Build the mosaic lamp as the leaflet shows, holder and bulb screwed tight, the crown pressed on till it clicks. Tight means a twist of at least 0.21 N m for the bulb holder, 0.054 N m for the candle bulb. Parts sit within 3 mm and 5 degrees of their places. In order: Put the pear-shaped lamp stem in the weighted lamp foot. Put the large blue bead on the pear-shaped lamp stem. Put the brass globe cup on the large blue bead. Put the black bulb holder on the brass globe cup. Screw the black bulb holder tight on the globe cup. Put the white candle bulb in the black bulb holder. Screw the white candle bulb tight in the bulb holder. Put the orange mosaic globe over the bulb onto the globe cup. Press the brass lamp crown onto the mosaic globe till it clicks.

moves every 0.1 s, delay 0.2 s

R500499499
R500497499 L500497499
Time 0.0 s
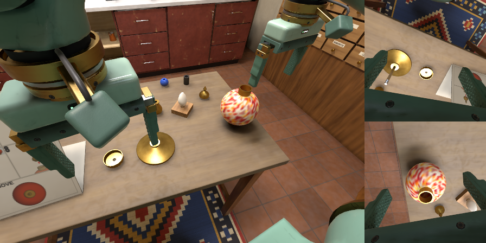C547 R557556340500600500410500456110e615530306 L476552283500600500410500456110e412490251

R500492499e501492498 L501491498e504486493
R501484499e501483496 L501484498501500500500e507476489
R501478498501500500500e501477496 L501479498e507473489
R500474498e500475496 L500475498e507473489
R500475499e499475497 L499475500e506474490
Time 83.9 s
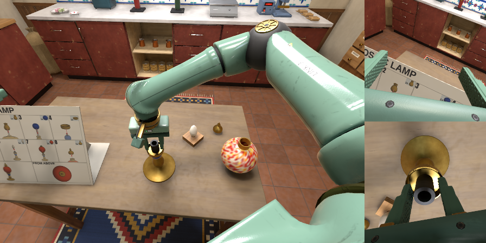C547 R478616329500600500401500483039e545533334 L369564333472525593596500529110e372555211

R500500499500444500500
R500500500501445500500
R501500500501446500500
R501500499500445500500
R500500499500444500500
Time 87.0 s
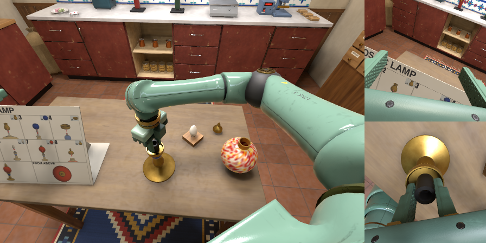C547 R478616329500600500559500581027e551558332 L369564333471525593596500529110e372555211

R500500499500555500500
R500501499500555500500
R500501499499555500500
R500501499499555500500
R500501499499555500500
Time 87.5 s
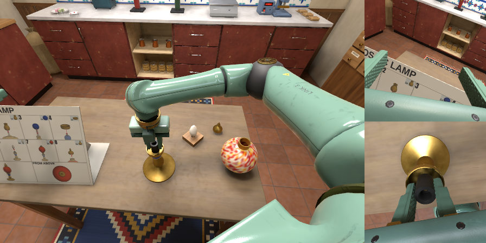C547 R478616329500600500598500480027e550551334 L369564333471525593596500529110e372555211

R500501499499555500500
R500501499499555500500
R500502499499555500500
R500502499499555500500
R500502499500555500500
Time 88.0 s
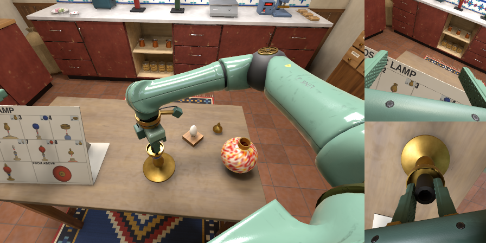C547 R478616329500600500541500409027e549546334 L369564333471525593596500529110e372555211

R499502499500555500500
R499502499500543500500
R500502499500521500500
hold
hold
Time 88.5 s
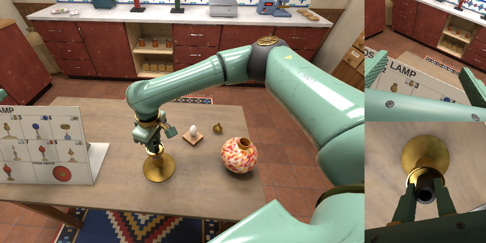C547 R478616329500600500456500410027e548541335 L369564333471525593596500529110e371555211

hold
R499502499500524500500
R499502499500544500500
R499502499500533500500
R500502499
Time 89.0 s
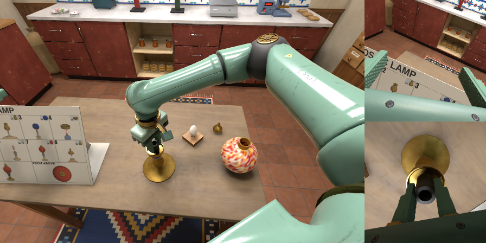C547 R478616329500600500435500424027e547540335 L369564333471525593596500529110e371555211

hold
hold
R500502499500501501536
hold
R500501499500501500500
hold
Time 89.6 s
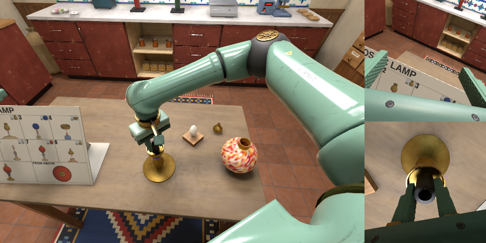C547 R478617329500600500422500438032e547538335 L369564333471525593596500529110e372555211

R500489500
R500471500
R508467507500490500500
R522478520500471500500
R531495531499459500500
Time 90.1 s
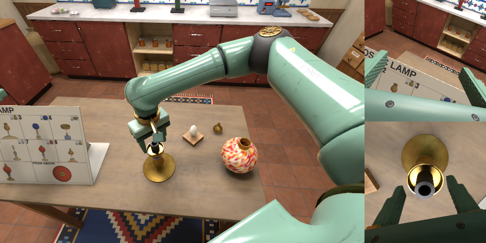C547 R478611329500600501421500438063e548535335 L369564333471525593596500529110e372555211

R535511535499455500500
R535520535500454500500
R534523533501455500500
R535525534501454500500
R535526534501454500500
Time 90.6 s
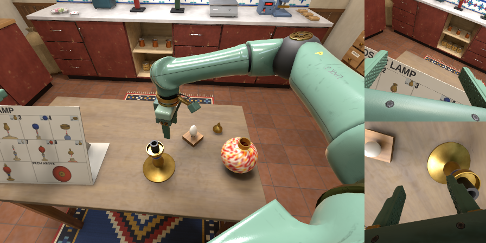C547 R493610345499600499481499402063e564540335 L369564333472525593596500529110e372555211

R533524533501455500500
R530521530501459500500
R523516522501469500500
R510507509501486500500
R501501502
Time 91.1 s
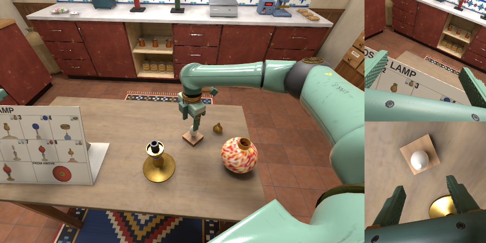C547 R511624363500600499560499420063e575552332 L369564333472525593596500529110e372555211

hold
hold
hold
hold
hold
hold
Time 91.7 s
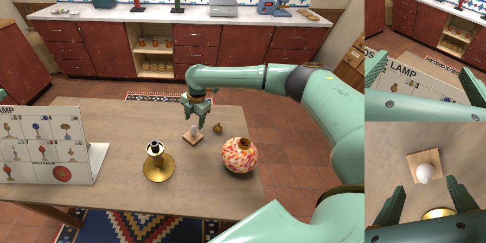C547 R514626365500600500569500428063e576553331 L369564333471525593596500529110e372555211

R500509499
R500519499
R500528500
R500532500e493513498
R500529500
R501522500
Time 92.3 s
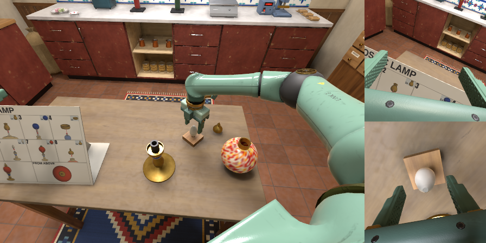C547 R514635365500600499569500428063e574557331 L369564333471525593596500529110e372555211

R501512499
hold
hold
R500499500501500500469
hold
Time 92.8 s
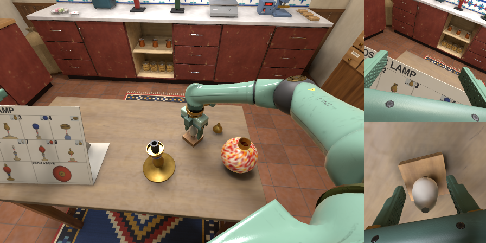C547 R514643365500600500569500428063e571561330 L369564333471525593596500529110e372555211

R500500500500500500500
hold
hold
R501499499500500500497
hold
hold
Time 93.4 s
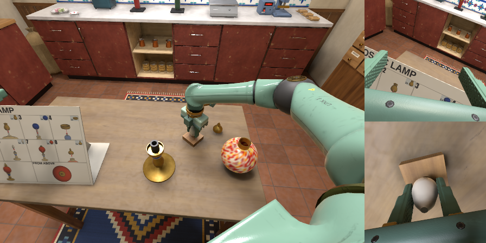C547 R514643366500600500569500428034e571561330 L369564333471525593596500529110e372555211

hold
R500484500
R499468499500496500500
R496462496500480500500
R493464492500462500500
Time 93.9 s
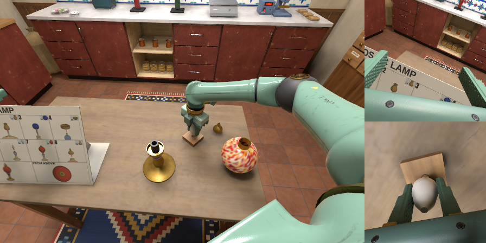C547 R514638365500600500570500429034e573560330 L369564333472525593596500529110e372555211

R490466489499453500500
R488468487499452500500
R486471484500451500500
R486474485500455500500e495490503
R491484490500472500500
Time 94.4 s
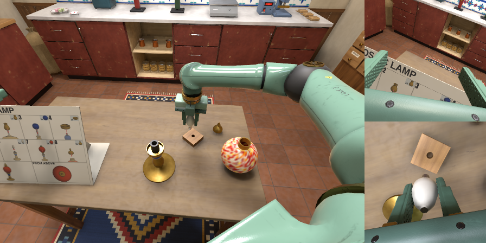C547 R509620360500600500600500495034e575553331 L369564333471525593596500529110e372555211

R497494496500491500500
hold
hold
R492490491499480500500
R484480483500459500500
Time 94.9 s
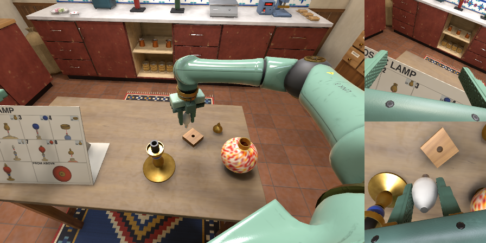C547 R506614357500600500596500529034e574550332 L369564333471525593596500529110e372555211

R481477479500452500500
R480479478500452500500
R479482478500452500500
R479484477500452500500
R478486475500452500500
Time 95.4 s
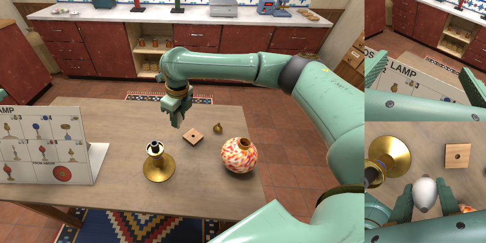C547 R497605347500600500549500587034e569549333 L369564333471525593596500529110e372555211

R478489475500453500500
R478492475500454500500
R480495478500460500500
R488498487499476500500
R497499496
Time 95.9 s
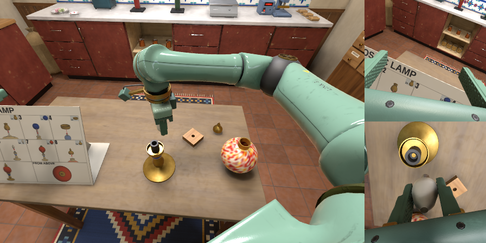C547 R485599334500600500463500593034e559550334 L369564333471525593596500530110e372555211

hold
R501500500500500500500
hold
hold
R493500496501498500500
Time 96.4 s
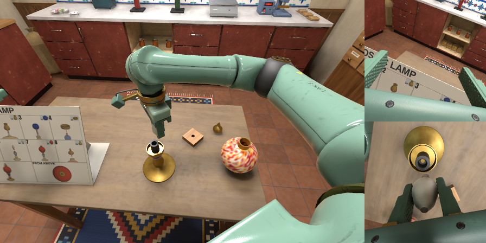C547 R483599332500600500450500587034e555551334 L369564333471525593596500529110e372555211

R488501492501496500500
R489502493500496500500
R494504496500496500500
R498506498500495500500
R500507499500495500500
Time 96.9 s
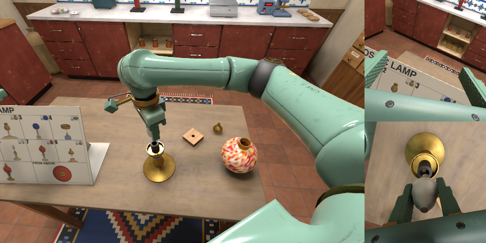C547 R478600330500600500445500584034e551552334 L369564333471525593596500529110e372555211

R500507499
R500507500500499501500
R501506500
R501505500500504500500
R500503500500523500500
